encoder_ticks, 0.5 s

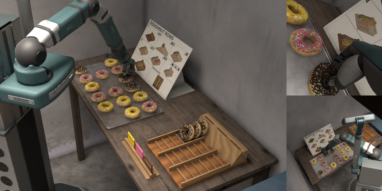R joints -74 70 82 -6 0, 223 614 807, -1 -5 -100, 28 96 -5, 20, tips 15 23 124, 15 71 126, 6 43 74. Torso joints 753. Base. Camera 836 -1047 1903, -25 78 -57, 95 31 1
1209,2846,2976,1983,2047,20,15,23,124,15,71,126,6,43,74,753,0,0,2048

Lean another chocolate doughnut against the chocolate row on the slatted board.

1208,2847,2976,1983,2048,12,15,28,124,15,62,125,6,43,74,753,0,0,2048
